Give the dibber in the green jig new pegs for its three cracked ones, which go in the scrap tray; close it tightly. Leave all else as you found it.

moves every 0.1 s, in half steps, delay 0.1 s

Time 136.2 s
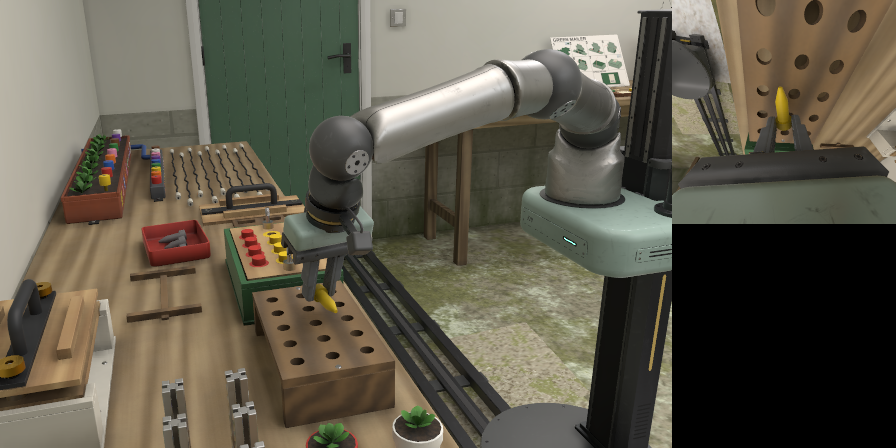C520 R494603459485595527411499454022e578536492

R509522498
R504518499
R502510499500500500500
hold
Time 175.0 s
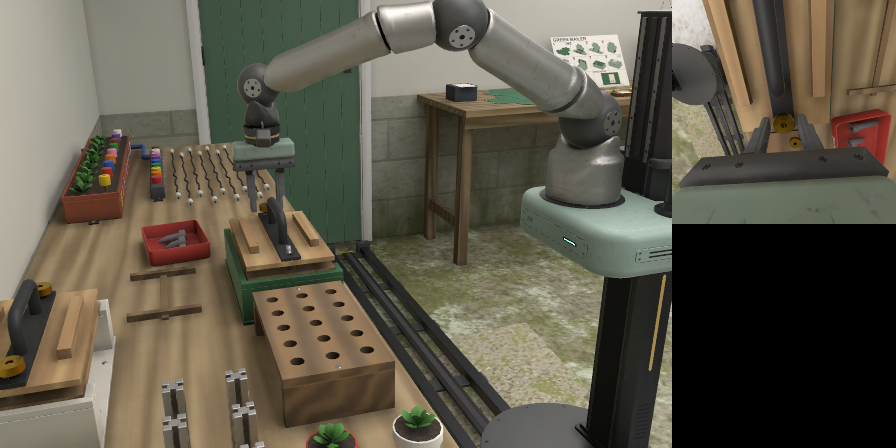C520 R467598546500600500406500466039e553513535

R502500499500382500500
R501500502500384500500
R500500500500384500500
R499500498500384500500
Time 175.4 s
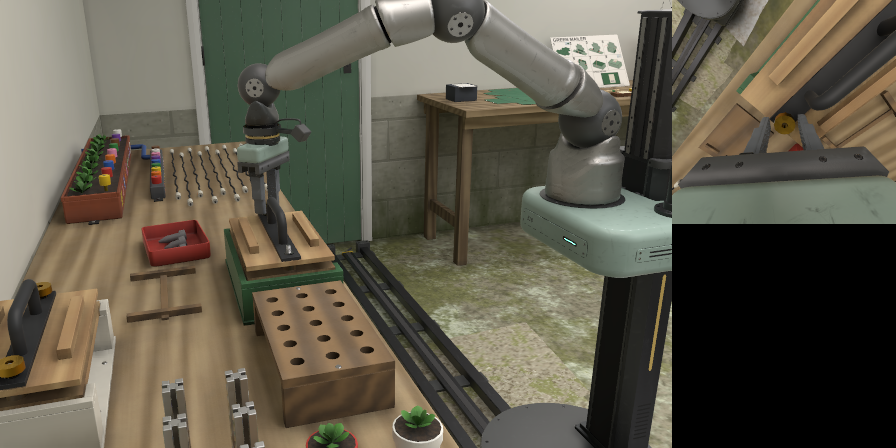C520 R467598546500600500479500402039e552510543

R500500500500384500500
R500500500500384500500e498492523
R500500500500384500500
R500500500500384500500
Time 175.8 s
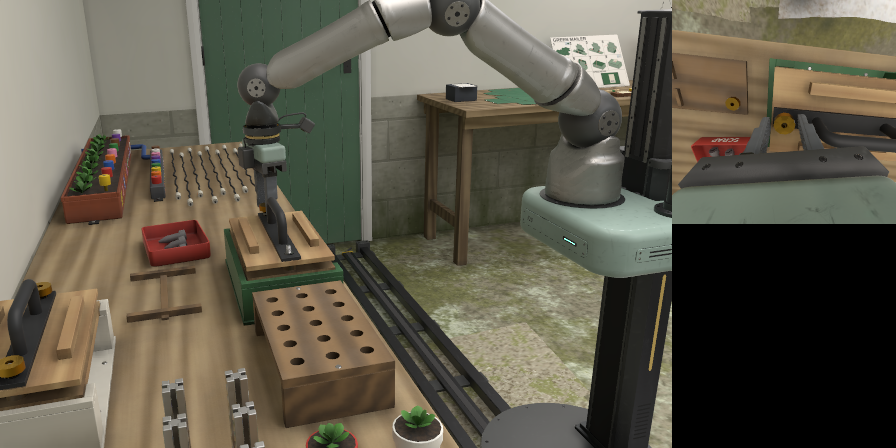C520 R467598546500600500563500422039e551508549

R498500501500384500500
R500500500500382500500
R500500500500382500500
R500500500500384500500
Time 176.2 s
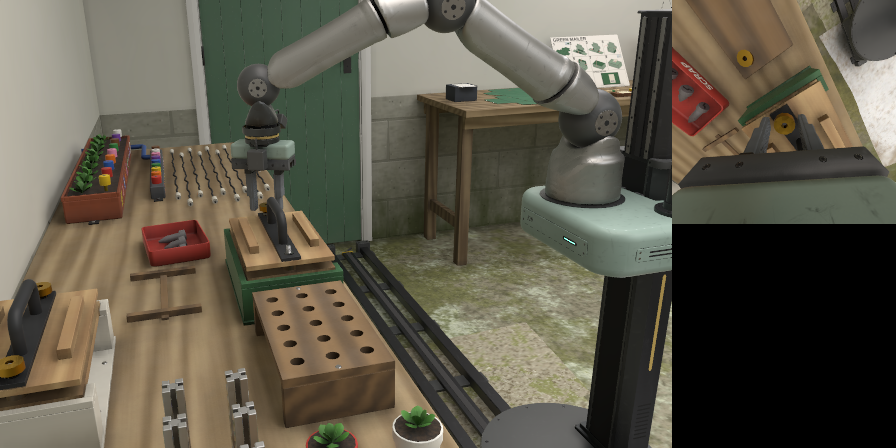C520 R467598546500600500600500502039e550507556

R500500500500384500500e499498524
R500500500500384500500
R500500500500386500500
R500500500500402500500
